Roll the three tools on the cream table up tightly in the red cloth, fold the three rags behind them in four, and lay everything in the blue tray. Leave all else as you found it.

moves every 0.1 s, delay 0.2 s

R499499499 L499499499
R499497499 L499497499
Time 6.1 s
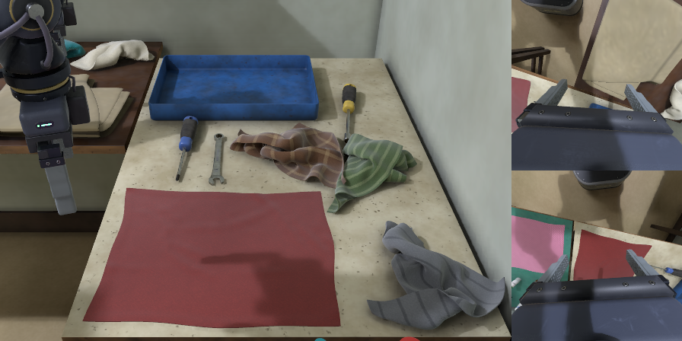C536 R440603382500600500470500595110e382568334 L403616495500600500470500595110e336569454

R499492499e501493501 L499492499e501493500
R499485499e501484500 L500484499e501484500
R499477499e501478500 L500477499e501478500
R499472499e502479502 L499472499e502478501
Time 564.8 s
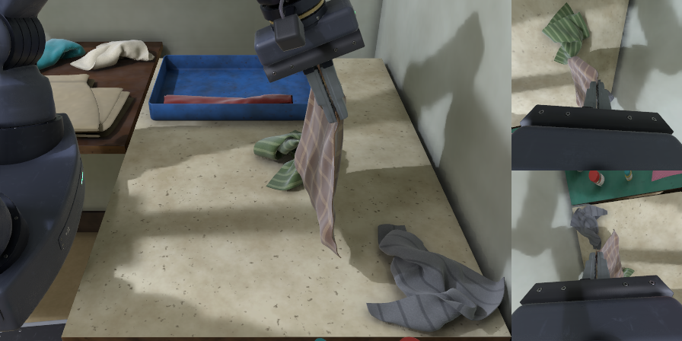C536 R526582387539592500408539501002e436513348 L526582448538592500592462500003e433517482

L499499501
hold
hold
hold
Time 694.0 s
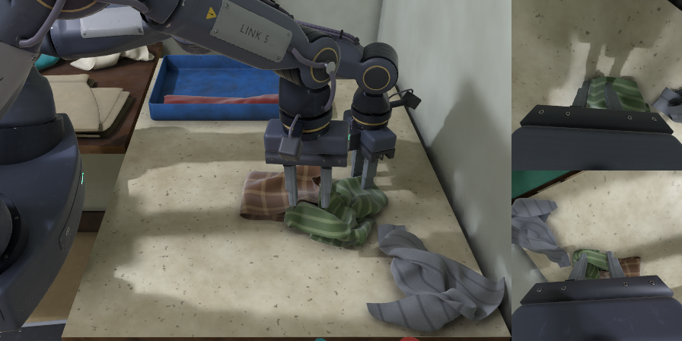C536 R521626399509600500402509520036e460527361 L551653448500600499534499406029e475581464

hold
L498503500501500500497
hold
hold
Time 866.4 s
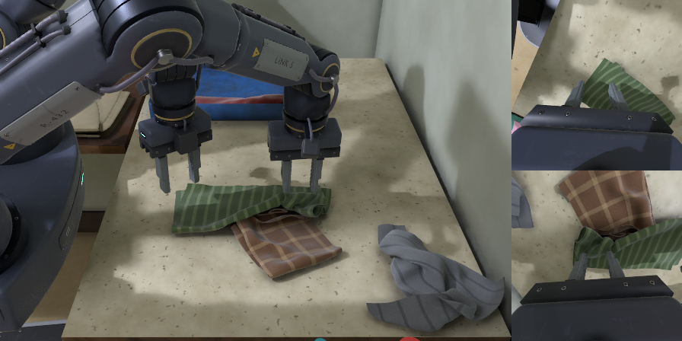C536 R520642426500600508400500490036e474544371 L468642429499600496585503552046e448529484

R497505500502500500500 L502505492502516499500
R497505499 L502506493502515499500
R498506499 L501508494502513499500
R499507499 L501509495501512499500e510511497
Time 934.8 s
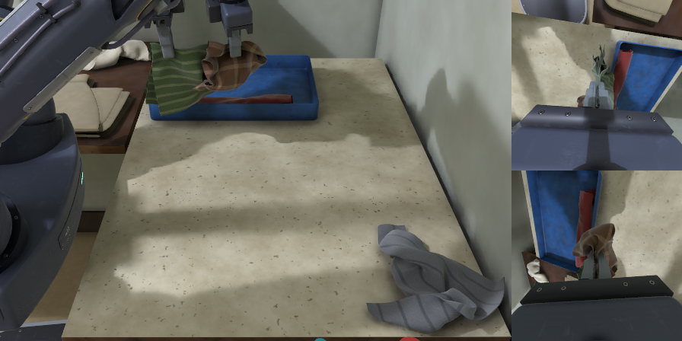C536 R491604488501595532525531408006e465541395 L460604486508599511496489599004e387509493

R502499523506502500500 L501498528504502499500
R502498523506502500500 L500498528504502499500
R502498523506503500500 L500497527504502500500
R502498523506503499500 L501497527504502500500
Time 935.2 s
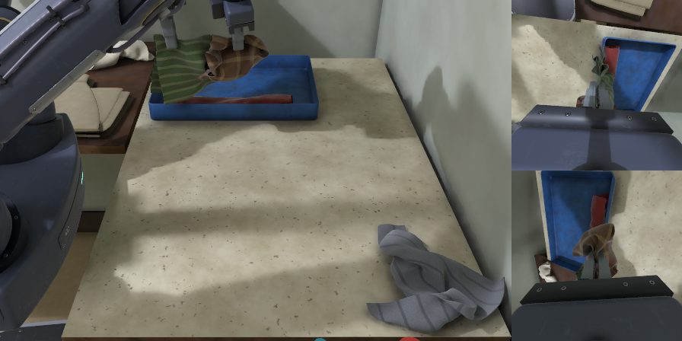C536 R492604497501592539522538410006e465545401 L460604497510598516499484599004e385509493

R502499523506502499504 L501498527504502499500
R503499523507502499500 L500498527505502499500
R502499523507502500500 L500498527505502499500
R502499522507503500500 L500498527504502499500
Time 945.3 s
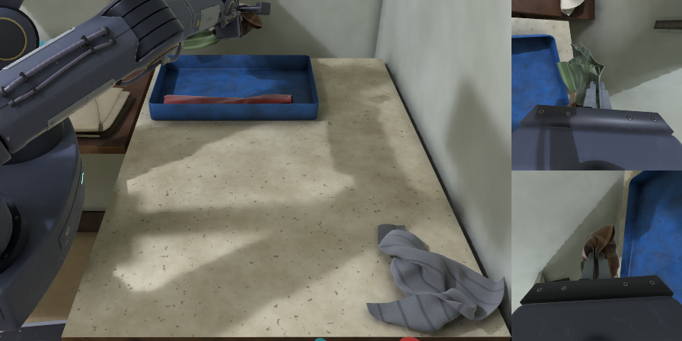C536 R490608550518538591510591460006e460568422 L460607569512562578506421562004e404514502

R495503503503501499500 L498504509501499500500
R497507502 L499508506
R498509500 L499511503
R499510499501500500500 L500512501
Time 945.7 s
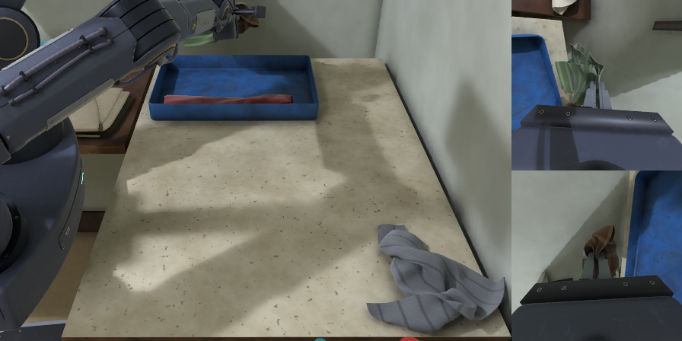C536 R488609552520534592509593463006e459569424 L460608574511561578506421561004e407515503

R499510498 L499511499
R499509499 L499510499
R499506499 L499507499
L499503499
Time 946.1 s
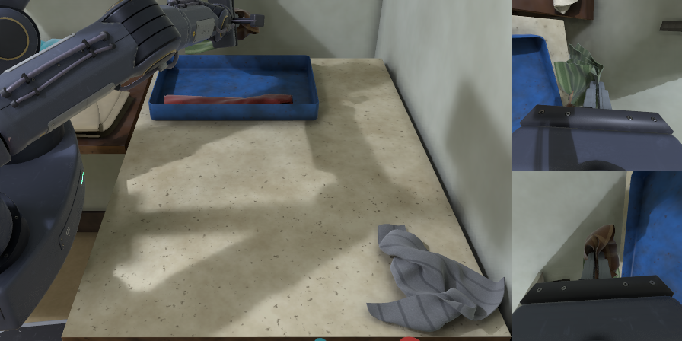C536 R488614552520534592509593464006e459572425 L460614575511561578505421561004e410517505

R499500498
hold
L499499499
R499499499
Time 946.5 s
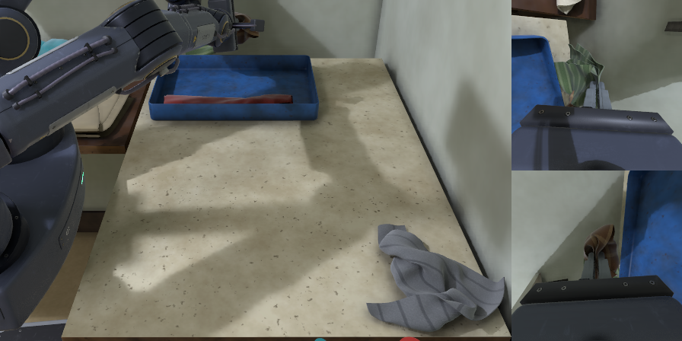C536 R488615552520534592509593464006e460573425 L460615575511561578505421561004e411517506

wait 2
R499499498500500500500 L499500498
R500500497 L499501497
R500501496499500501500 L500502494
R500502495498500501500 L500504492
R501503495498500501500 L500506490
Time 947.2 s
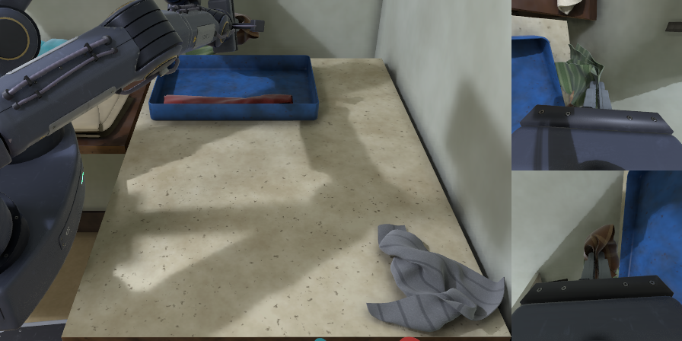C536 R489616552520534592509593464006e460573424 L460616575511561578505421561004e411518506

R502504494498500501500 L499507489
R502505493498500501500 L499506488499500500500
R501504493497500501500 L499506487
R502504493497500500500 L499506486
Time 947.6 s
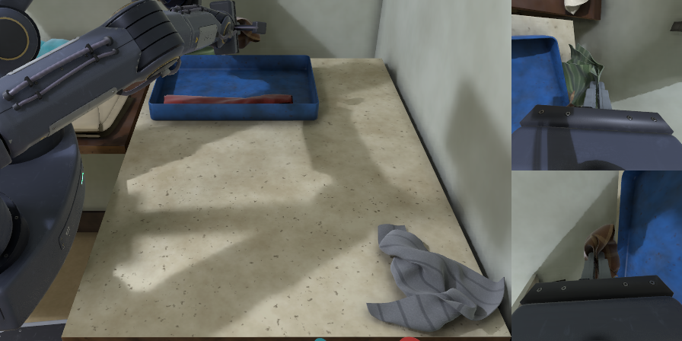C536 R489618550519537591508592461006e461573423 L460619571511561578505421561004e413518506

R503504492496499500500 L499506485
R504504491496499500500 L499505484
R504504490496499501500 L500504483
R503504490495500501500 L499504483
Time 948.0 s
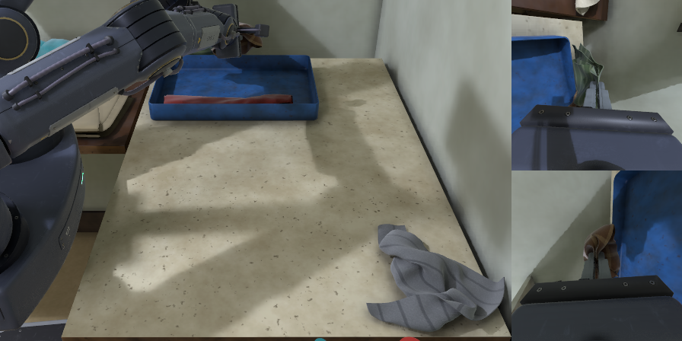C536 R491620547518542589507589456006e462572422 L460622565511562578505422562004e414519506

R503504491495500501500 L499505483
R503503491495499500500 L499504485
R504504490495499500500 L499504485499501500500
R504504490495499501500 L499504485
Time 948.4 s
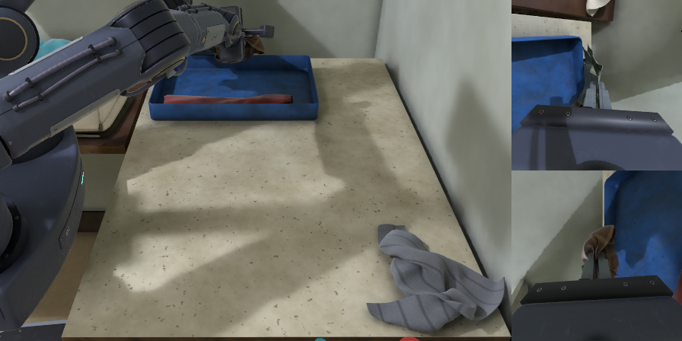C536 R492622544517548586506586450006e463572421 L460624559511562578506422562004e416519506

R503504491495499501500 L499505485498501500500
R504504490494499501500 L499505486
R503504490494499501500 L499505486498500500500
R503504490495499500500 L499504486498501500500
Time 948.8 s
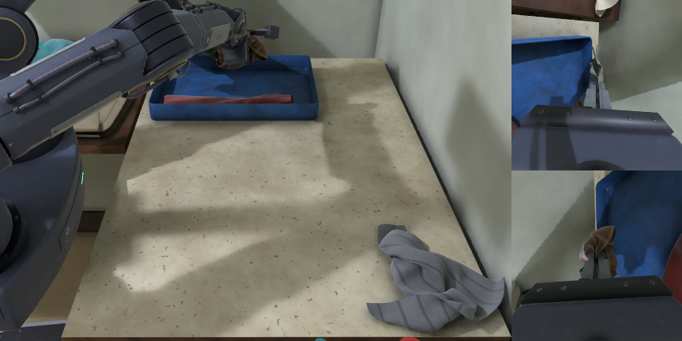C536 R494624541515555582507582444006e464572419 L460626553512564576506423564004e417519505

R502504491495500500500 L499504487497501500500
R502505491495500500500 L498505487496501500500
R501506492495500500500 L498506487495501500500
R501507491495500500500 L499507487494502500500
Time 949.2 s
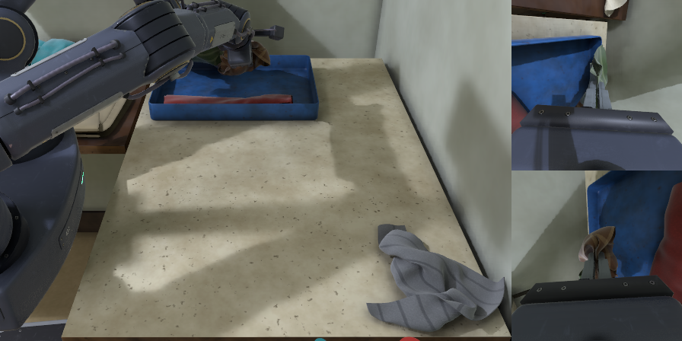C536 R496627537514561578506578438006e465571419 L460628548512567574507425566004e418519505

R500507491495500500500 L499507486494502500500
R499506492496500500500 L498506488494502500500
R499505493496500500500 L498505489495501501500
R499503495497501500500 L499504493496501501500
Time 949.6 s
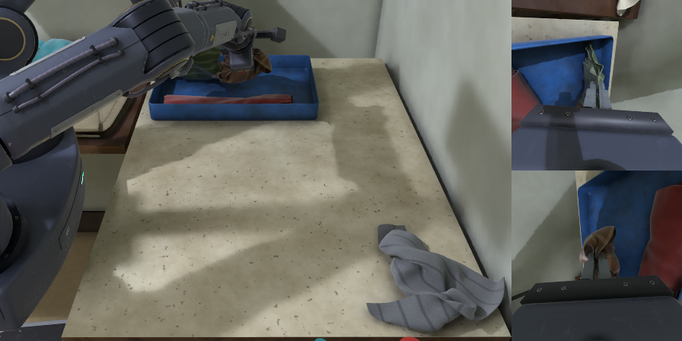C536 R497630534514566574506574433006e465570418 L460632543514572568509431572004e417519505

R499502497 L499502495
R499501498499500500500 L499500497499500500500
L499499498
hold
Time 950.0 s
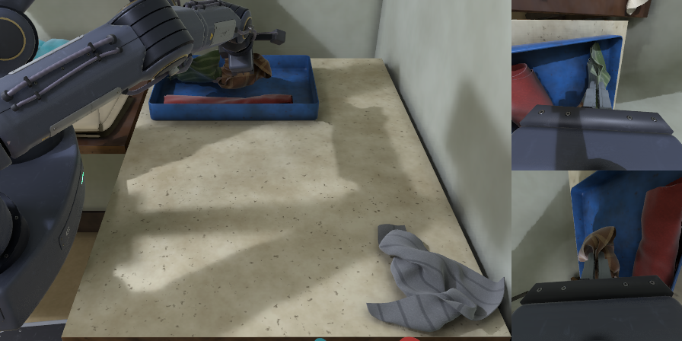C536 R496631533514569571506571430006e464570419 L459633540514576564510435575004e416519505

hold
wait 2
L499500498499500500500
R500501498 L499502497
R500503498499500500500 L500505497497501499500
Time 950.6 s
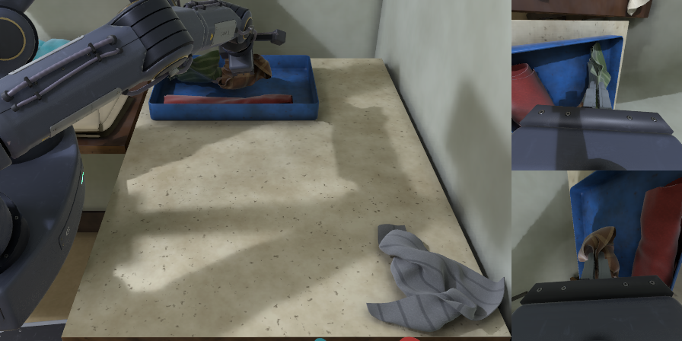C536 R497631533514569571506571430006e464570419 L459633540514576563510435575004e416518505

R501505498 L501507495496501499500
R501506499498500500500 L501509494494500500500
R502507498498500500500 L501511493493500500500
R501507498498500500500 L501512493493501500500
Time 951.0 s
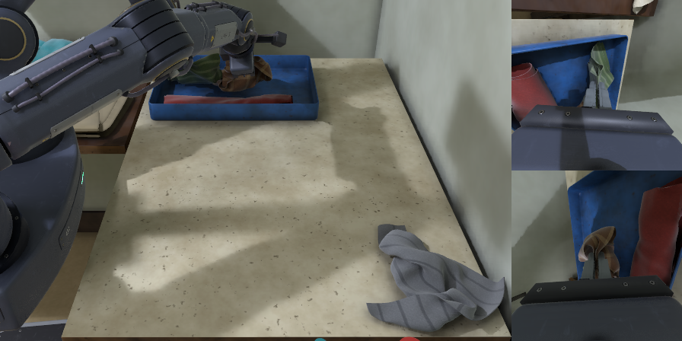C536 R497633532514570570506570429005e464572420 L460636539515579560510438578004e417519505

R502507498498501500500 L501511493493501500500
R502507498497501499500 L500511494492501501500
R502508498497500499500 L500511494491500501500
R501507497497500499500 L499512494491500501500
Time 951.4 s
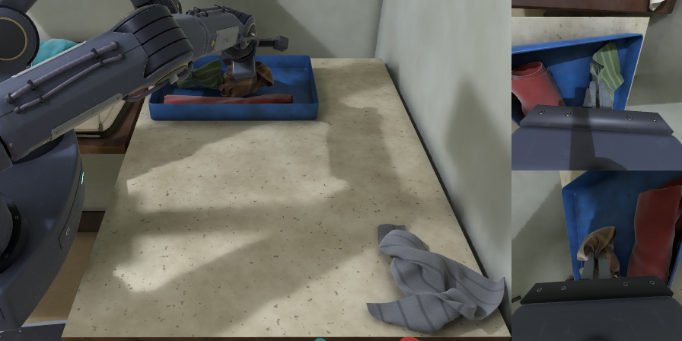C536 R498637532514572568505568427005e463574421 L461641537515584552511447584004e418521507

R501507497497501499500 L500511493491500501500
R501505497497501499500 L500510494491501501500
R500505498497500499500 L500508495493501501500
R501504498 L500506496495500501500
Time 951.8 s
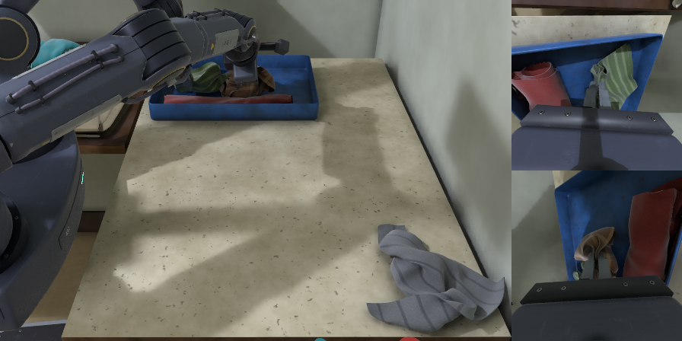C536 R499640531516575565506565424005e462576423 L461646534513590540513458590004e419522509

R500502498499500500500 L500503497497500501500
L500501498498500500500
hold
R499499499
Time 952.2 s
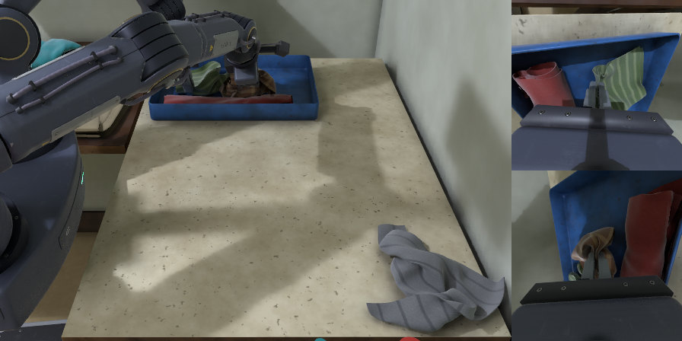C536 R500642531516576563506563422005e462577424 L461648533512593534514464592004e420523510

L499499499
R499499499500500500522 L499499499500500500522
hold
hold
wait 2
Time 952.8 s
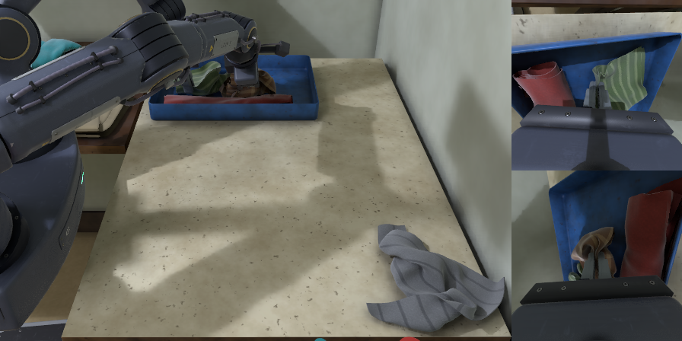C536 R499642531516576563506563422011e462577424 L461648533513593534513465593004e419523510

hold
hold
hold
hold
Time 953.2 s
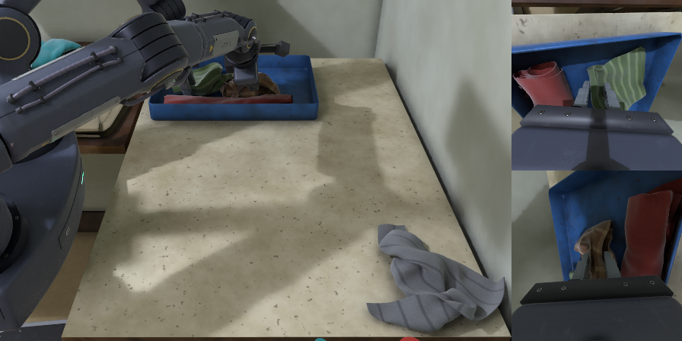C536 R500642531516576563506563422027e462577424 L461648533513593534513465593026e419523510

hold
R499498498 L499498499
R499496496 L499496498
R498493493 L498493496
R497488489 L498488495
R496483486 L498483494499500500500
R496481483499500500500 L499481494498500501500
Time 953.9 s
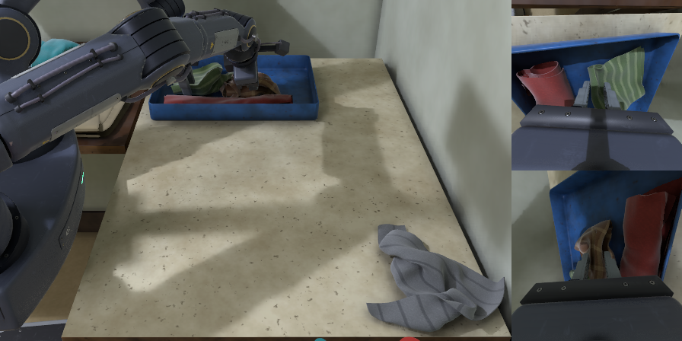C536 R499639529516576563506563422027e463573421 L461646533512593534513465593026e417521509

R496480480498500501500 L499480495497500501500
R497479479497500501500 L501481496496500501500
R497480479497500501500 L501482497496500501500
R497481478496501501500e504481484 L503483498496500501500
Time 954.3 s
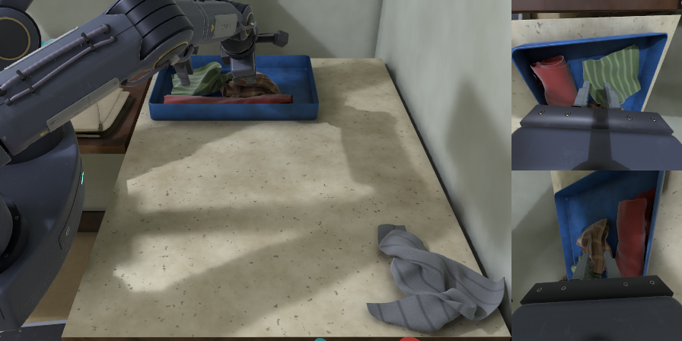C536 R498632522515578561505561421027e465562415 L461638531511595530514469594026e410518507

R498483477496501501500e504483483 L503484499496500501500
R498486474496501502500e503482483 L506486501
R498489472495502503500e502483483 L508488502498499500500
R500491469495503503500e502483482 L510489503498499500500
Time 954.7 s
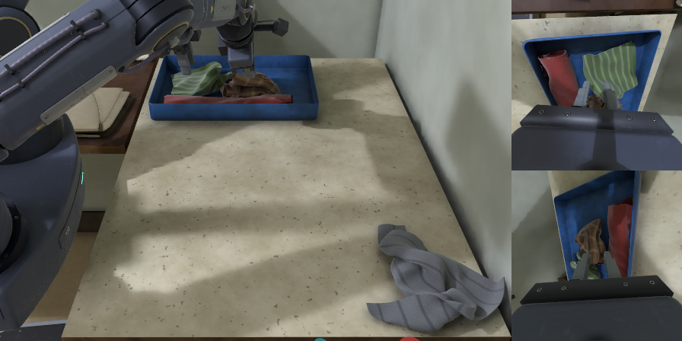C536 R497624511514582556503556417027e466554407 L463631531510596525514474595026e406516506

R500493468495504503500 L511491503498499500500
R500493467494504504500 L511491503498499500500
R499493468494504504500 L511491503499498499500
R499493468494503504500 L511490504499498499500
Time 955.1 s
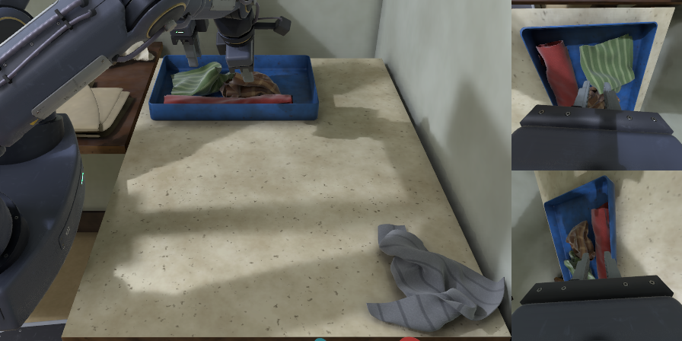C536 R497622500514586550496550414027e467547400 L467628532509597522513477596026e407517506

R499493468494503503500 L511491503
R501493468494504504500 L512491504498499500500
R501494467494505504500 L513492504498499500500
R503495467495505504500 L513493505
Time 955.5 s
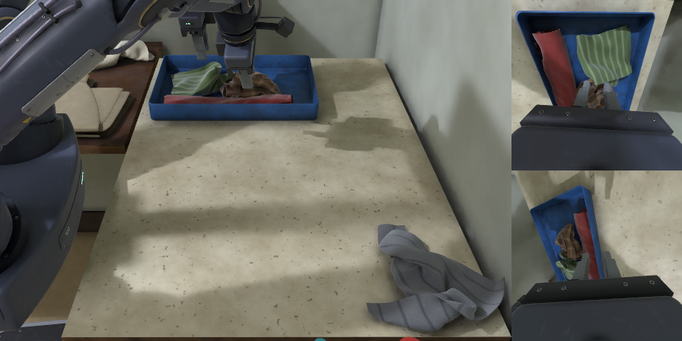C536 R497619487511590542489543410027e466541392 L472625534510597521511478597026e408517507

R503496467495506504500 L513494505499498500500
R504496468495507504500 L513496506499498501500
R505497468495508504500 L514497506499499501500
R505497469495508504500 L513497506499499501500
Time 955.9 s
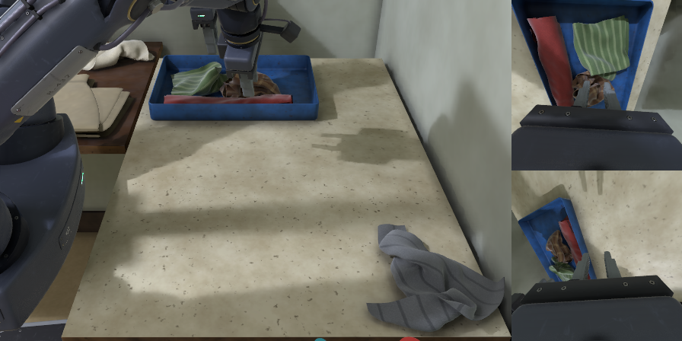C536 R499618474509593534479535409027e466537385 L478623537508598519508481598026e411519509

R505497467495508504500 L513496506499498501500
R505497467494508504500 L514496506498498501500
R506497467495508503500 L514497506
R504497470495507503500 L512497506499499501500
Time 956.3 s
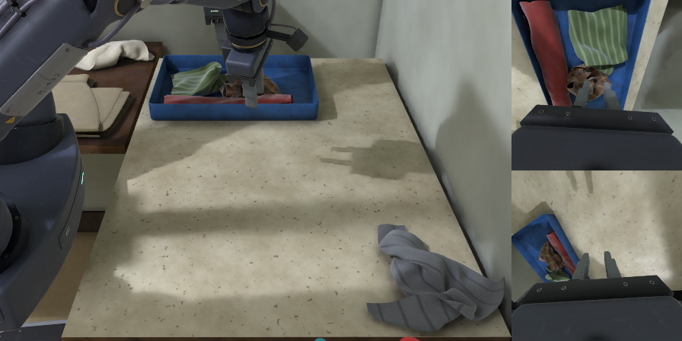C536 R501617461508596527467528410027e465533379 L484622539506598517507483598026e416522511

R503497474496506503500 L511497505
R502497481497505503500 L508497503499499500500
R502498488 L504498502
R500499494
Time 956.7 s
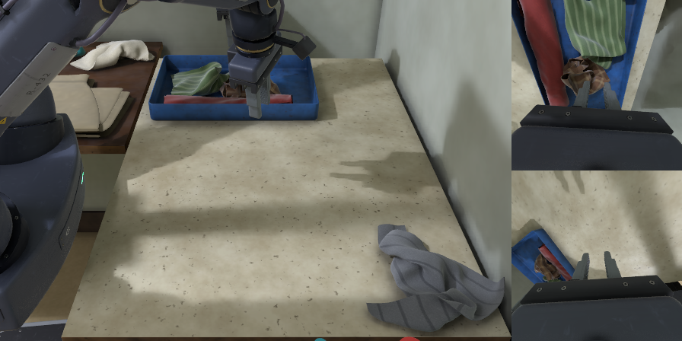C536 R503616451506598521458521412027e464531374 L489621542505599515506485599026e420525513

R499500497499500500500
hold
R499499500
R499499500501500500503 L500499499500500500516
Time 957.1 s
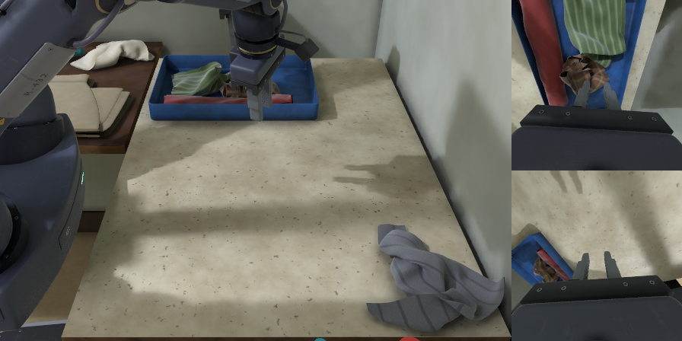C536 R503616449505598519457520412027e463531374 L489621542505599515505485599026e420525513

R499499502501501500500 L499499499
R499500505501503501500 L498499499
R497500511502505502500 L495499499
R496501516503508502495 L494499499
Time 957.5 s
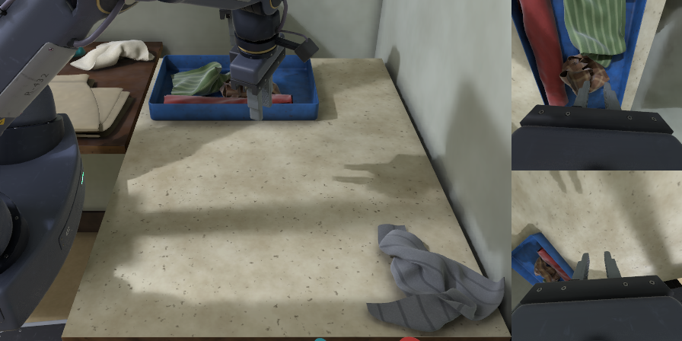C536 R503616451505598520455520413030e464531375 L489621542505599515505485599037e420525513

R496501521504510503500 L493498498
R496501523505511504500 L492498498499500499500
R495501525506511504500 L492499498
R495501525505511503500 L492499498
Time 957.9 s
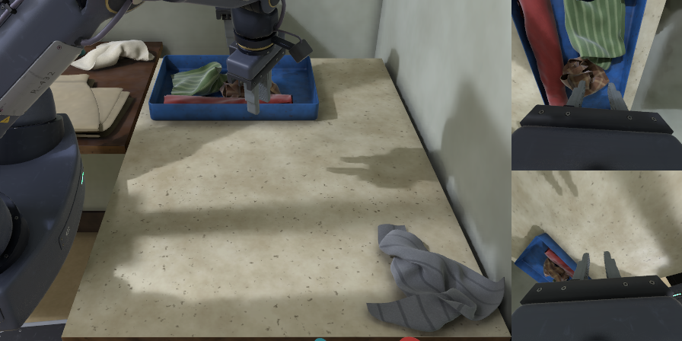C536 R502617459503597525443522421025e464533379 L486621542506599514505485599042e418524513

R496502525505511503500 L492499498499500500500
R496501525505511504500 L491499499
R496501524505511504500 L492498499499500499500
R495501525505512504500 L492498498
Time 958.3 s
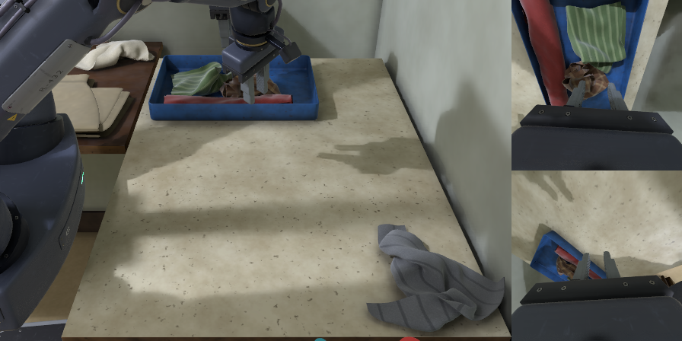C536 R501618470503595531430524432025e465536385 L483621542506599513505487599042e415523512

R495502525505512504500 L491499498499500499500
R496501525506512503500 L491499498
R496501524505511503500 L492499498499500499500
R496500525505511504500 L492499498
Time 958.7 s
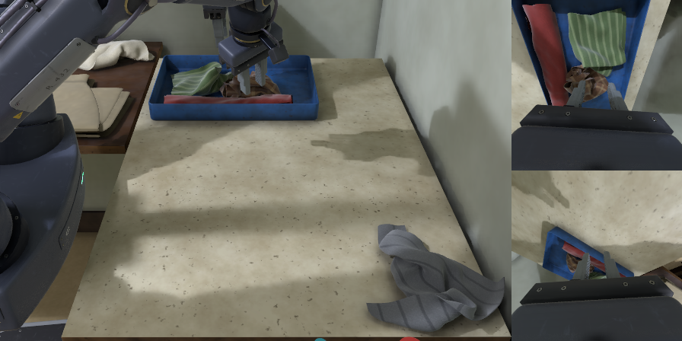C536 R499619480503593537419524447025e464538392 L480621541507599512505488599042e413522512

R496502525506511504500 L491499499499500500500
R496503526506511504500 L491499499499500500500
R495504527506511505500 L489500499498500499500
R494505529507510505500 L489500499498500499500
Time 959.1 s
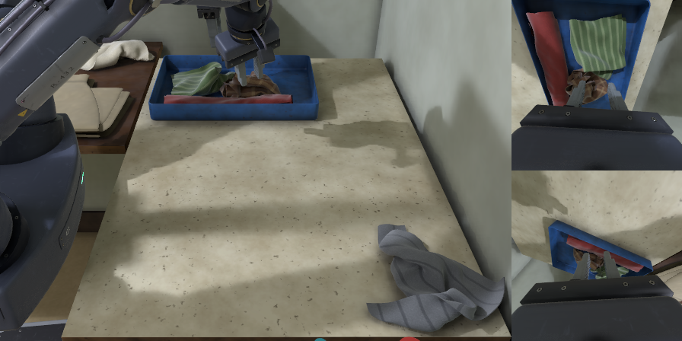C536 R498620491504590543410523462025e464541398 L477621541508599510505489599042e410521511

R494506530508510505500 L488501500497500499500
R495507530508509505500 L487501500
R495507531508509506500 L487501500497500500500
R495507531508509506500 L487501500497500500500
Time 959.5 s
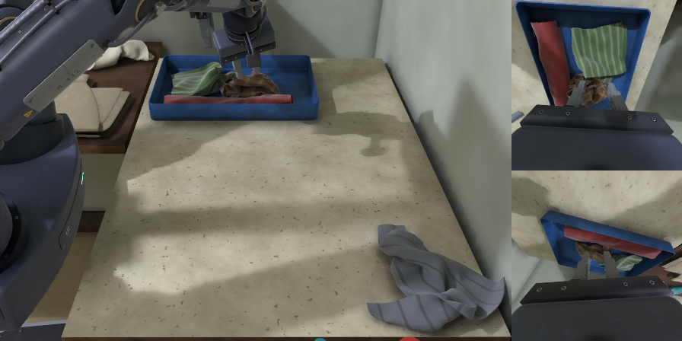C536 R496623504504586551404518477025e463547406 L472622541509599507505493600042e407520511

R494507530508509506500 L487502500497500499500
R494507530508509506500 L487502500498500499500
R495506527507508505500 L489501500498500499500
R495505524506507504500 L490500500498501500500
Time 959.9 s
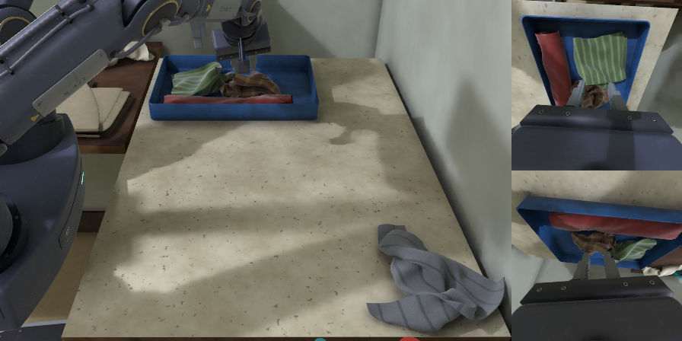C536 R494626517504580560401511492025e462554413 L467623542510599503505497600042e404519511

R497503516504505503500 L492500500498501500500
R498502509503503502500 L494500499
R499500504502502501500
hold
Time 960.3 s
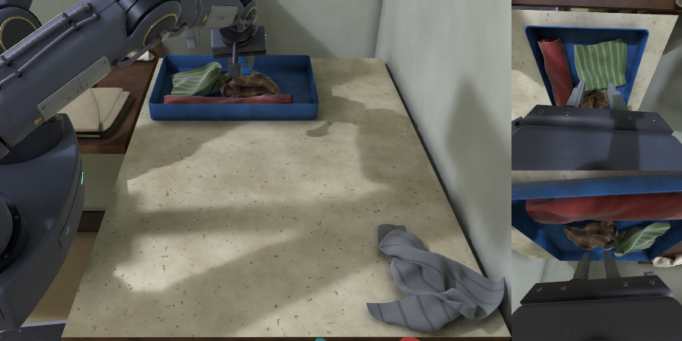C536 R493628525505577564400507500025e461559418 L464623542510600500506499600042e403519511

hold
hold
R500498496 L501499498500499500508
R501497493 L502498497500499501500
R503495487500499501500 L505497495500499502500e502503504
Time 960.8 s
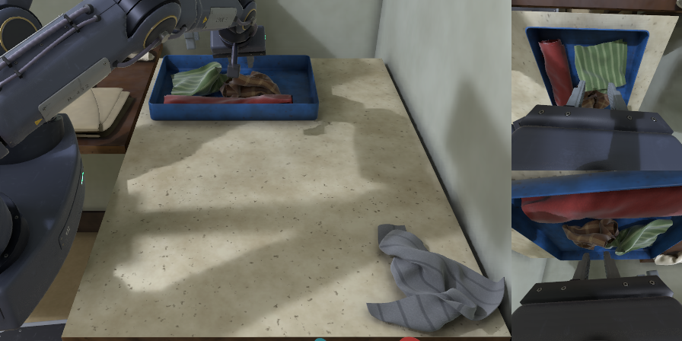C536 R493628525505576565400506501025e461559418 L464623542510600500506499600042e403519511

R505494482 L507496493500499502500
R507493478500499501500 L509495492500498503500
R507492476500499501500 L511494491500498503500
R508492474500499502500 L511494490500498503500
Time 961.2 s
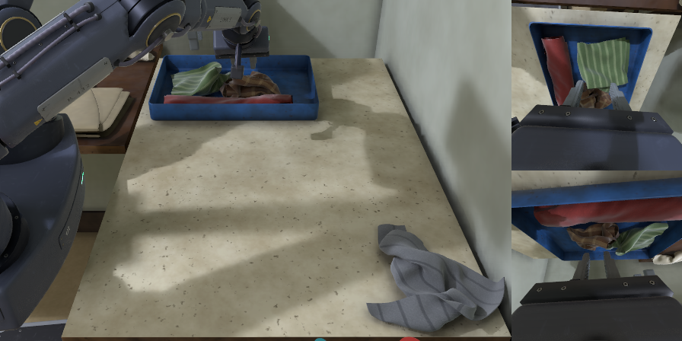C536 R495626519504576565400505500025e464556412 L467622540507600500504500600050e404520512

R508492474 L511495490500498503500
R508493474 L512496490500498503500
R510494474499499501500 L513497489500497503500
R512496473 L515498488500496502500
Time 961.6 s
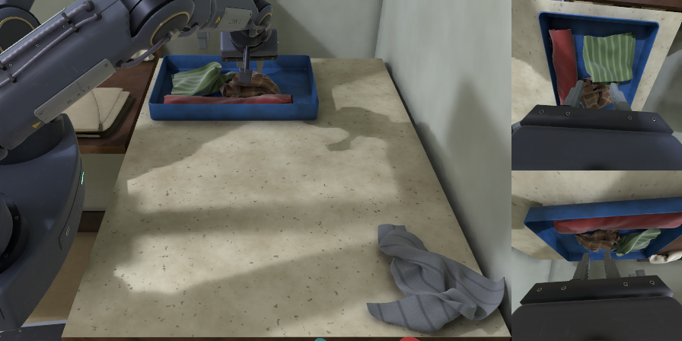C536 R499623508502576565400504499025e468551403 L472621536502600500501500600050e408521512

R514498472500500501500 L517500486500495501500
R515499471 L518501486500494500500
R517501471 L518503485500494500500
R516501474 L517503486500494500500
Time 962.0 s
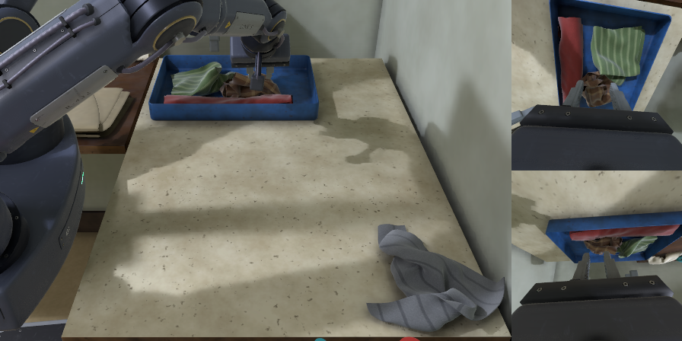C536 R505623497501576564400502499025e471550393 L479621531500600500494500600050e414523512

R513501477 L516503488500494500500
R509500484 L511501492
R506499489 L506500494500498500500
hold
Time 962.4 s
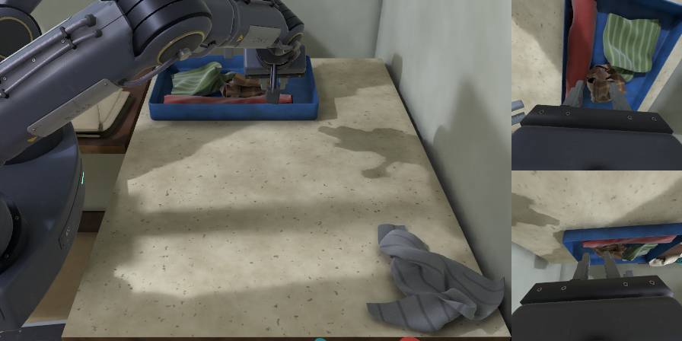C536 R511623488501576564400502499025e474550386 L486622527499600500486500599050e419525512

R500499497
L499499499
hold
L500499499500500499493
L500500499500500498500
L499501498500500497500
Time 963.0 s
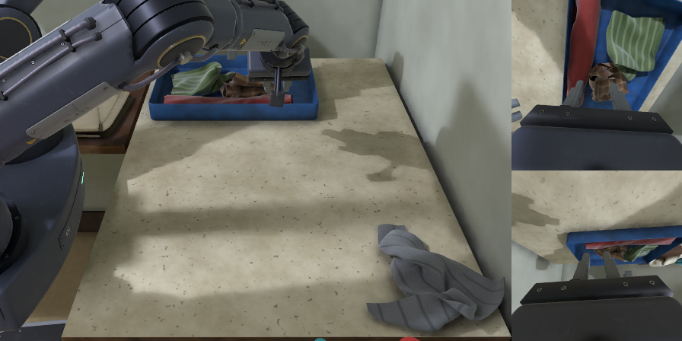C536 R511623487501576564400502499025e474550385 L487622526499600500486500599050e420525512

L500502498500500495493
L501503498500500493493
L501505498500501491500
L501506497500501489500
